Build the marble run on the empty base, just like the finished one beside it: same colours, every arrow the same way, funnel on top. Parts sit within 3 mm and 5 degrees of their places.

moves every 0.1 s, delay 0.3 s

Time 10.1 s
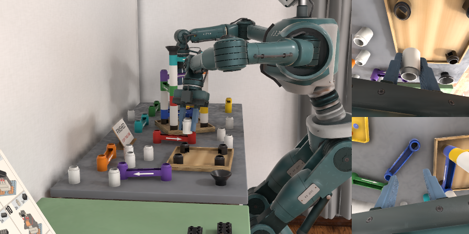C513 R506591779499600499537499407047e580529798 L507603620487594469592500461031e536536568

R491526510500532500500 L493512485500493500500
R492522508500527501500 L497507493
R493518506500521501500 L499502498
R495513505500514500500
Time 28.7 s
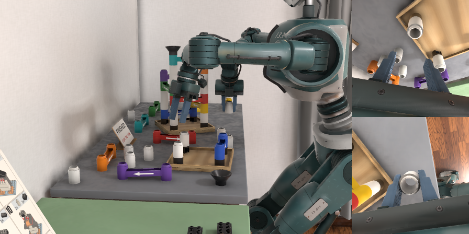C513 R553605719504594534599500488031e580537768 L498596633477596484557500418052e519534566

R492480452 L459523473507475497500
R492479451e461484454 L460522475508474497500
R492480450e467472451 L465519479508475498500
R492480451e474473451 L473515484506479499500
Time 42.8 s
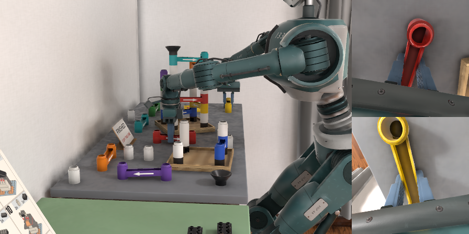C513 R564626831499600500401499512023e604542773 L496626679500600500511500599023e524556610

R500472500 L507472489
R500462500 L513465480
R500454499 L519462473
R501450500 L523462468
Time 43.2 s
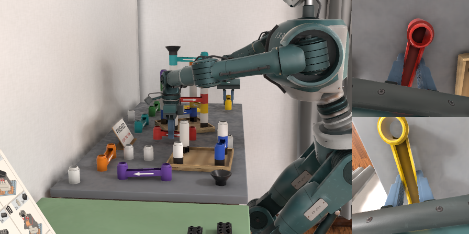C513 R564621831499600500401499512023e606541774 L496621678500600500512500599023e523554609

R500449500 L525463465e493477458
R500449499 L525464464e496477460
R500449499 L525464463
R501452500 L525465463
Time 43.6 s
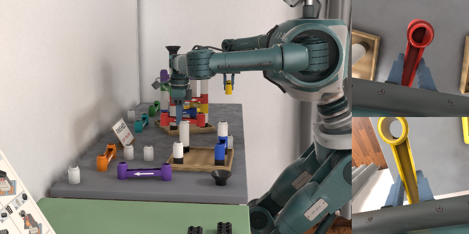C513 R564601831499600500401499512023e613540773 L504605666499600500511500599023e518545593

R500458500 L525465464
R499464500 L525466463
R499473500 L524468460
R499482500 L523471457
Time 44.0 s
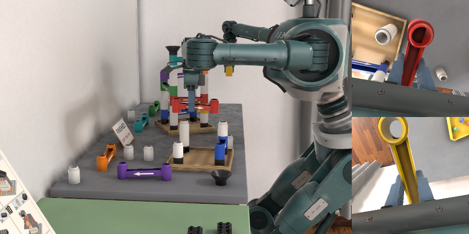C513 R565579831499600500401499512023e613537773 L515590650499600500511500599023e517536576

R500492500 L521477454
L519482451
R500500500 L516487448
L513492446
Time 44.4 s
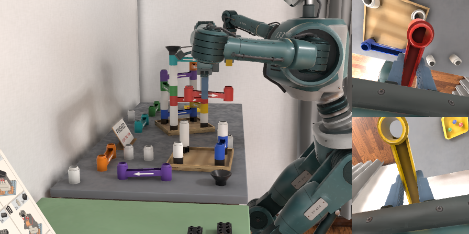C513 R564569831499600500401499511023e610534774 L525577632499600500511500599023e521529559

L511497445
L510501446
L509506451
L507510458
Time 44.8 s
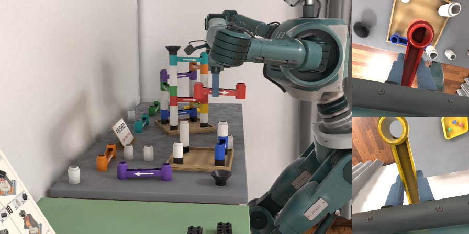C513 R565569831499600500401499511023e609534774 L531572610500600500511500599023e532529537

L505513472
L503513484
L501509493
hold
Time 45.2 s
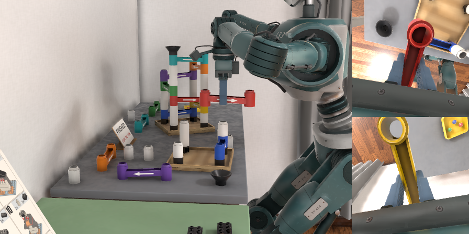C513 R565569831499600500401499511023e609534774 L534575590500600500511500599023e550533519

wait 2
B500501500
B500506500
B500514500
B500522500
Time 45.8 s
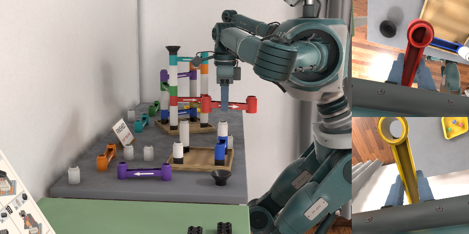C513 R564569831499600500401499511023e610534774 L534578587500600500511500599023e555535515

B500527500
B501530500
B501532500
B500533499
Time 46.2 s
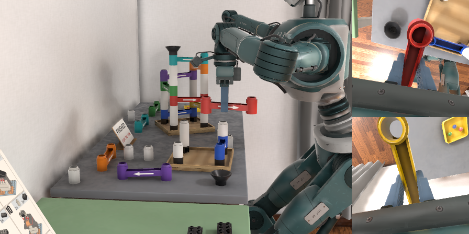C513 R564569826499600500401499511023e609534768 L534578582500600500511500599023e555535510

B500532499
B500529500
B500523500
R500500500 B500517500
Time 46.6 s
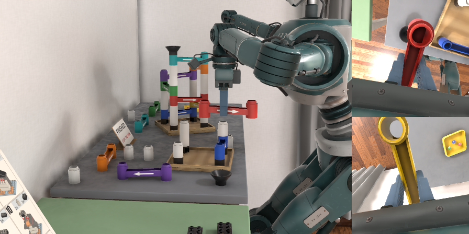C513 R562569812500600500401499511023e607534755 L532578568500600500511500599023e553535497

B501510500
hold
hold
hold
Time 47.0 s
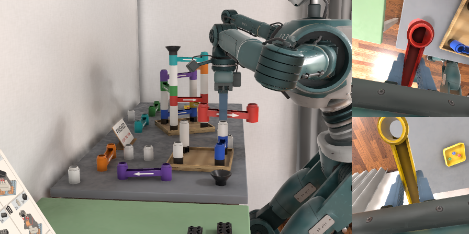C513 R561569801500600501401499512023e606534744 L530578558500600500512500599023e551535486

hold
hold
hold
hold
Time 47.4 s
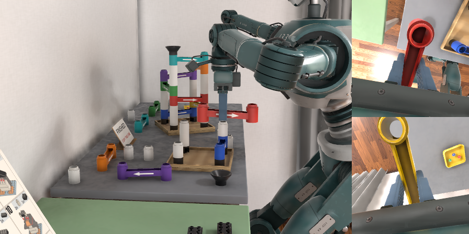C513 R561569801499600500401499512023e606534743 L530578557500600500511500599023e551535485

R500497500 L500497500
R500491500e500491500 L500491500e500491500
R500484500e501483500 L500484500e500483500
R500478500e500478500 L500478500e500478500
R500474500e498477500 L500474500e500477500
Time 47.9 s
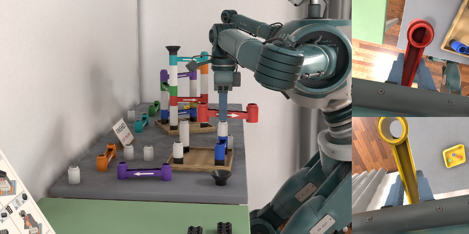C513 R561569801500600500401499512023e605534743 L530578557500600500512500599023e551535485

R500473500e498477500 L500473500e499477500
R500478500e500479500 L500478500e500479500
R500479500e500479500 L500479500e500479500
R500478500e500478500 L500479500e500479500
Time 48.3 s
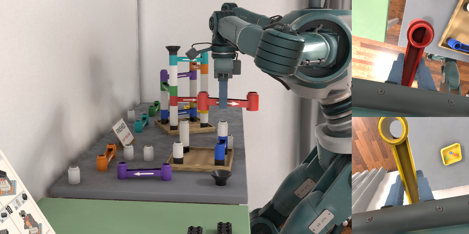C513 R561559801499600500401499512023e605526743 L530568557500600500512500599023e551526485

R500478500e500478500 L500478500e500478500
R500479500e501478500 L500479500e500478500
R500481500e501479500 L500481500e501479500
R500485500e502481500 L500485500e501481499
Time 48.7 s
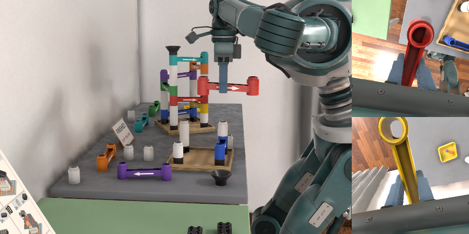C513 R561549801499600500401499511023e605516743 L530558557500600500511500599023e551517486

R500491500e502488500 L500491500e501488499
hold
hold
hold
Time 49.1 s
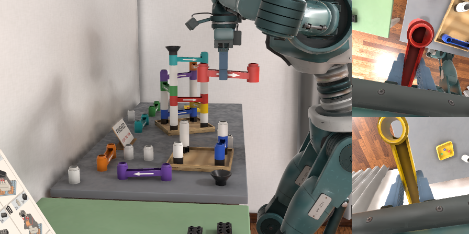C513 R561541801499600500401499512023e605507743 L530550557500600500512500599023e551508485

hold
hold
B504497500
B513490500
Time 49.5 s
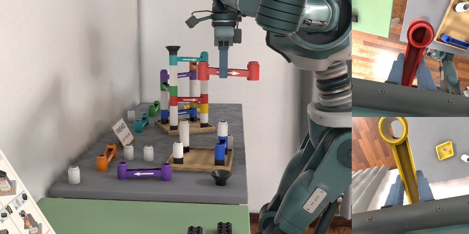C513 R561541801499600500401499512023e606506743 L530550557500600500511500599023e551507485

B523483500
B527480500
B523484500
hold
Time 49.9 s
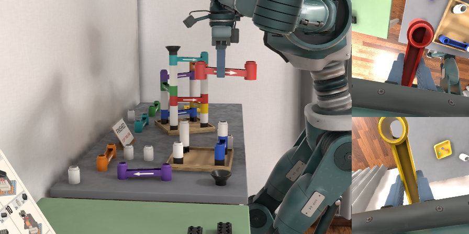C513 R558540803499600501401499511023e604506745 L527550560500600500511500599023e549507487

hold
hold
hold
hold
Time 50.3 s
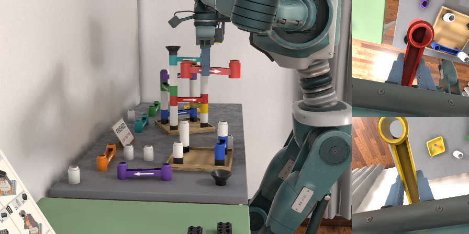C513 R550541811500600500401500511023e595506753 L520550567501600500512500599023e540507495

hold
hold
hold
hold
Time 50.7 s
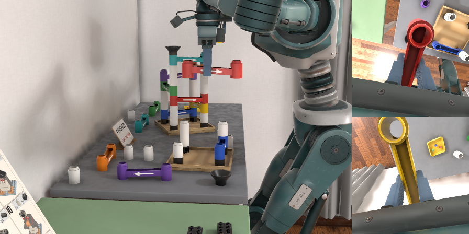C513 R551541810499600500401499512023e596506752 L520550566500600500512500599023e541507494

hold
R499499491
R497498481500499500500
R495497470500498500500
R493497459499497500500
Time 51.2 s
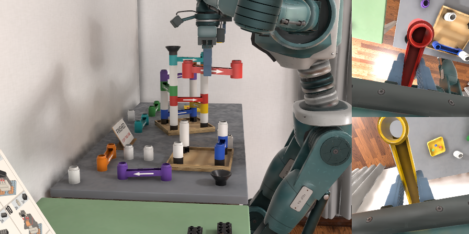C513 R551540809500600500401499512023e596506752 L520550566500600500511500599023e541507494

R491497451499496500500
R490496447499495500500
R490496446499494500500
R490496446499493500500
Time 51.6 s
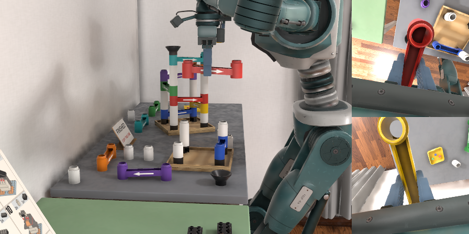C513 R548539795500600501400500508023e604511752 L520550566500600500511500599023e541507494

R491496446498492500500
R491496445498491500500
R490496445499491500500
R489496445499490500500
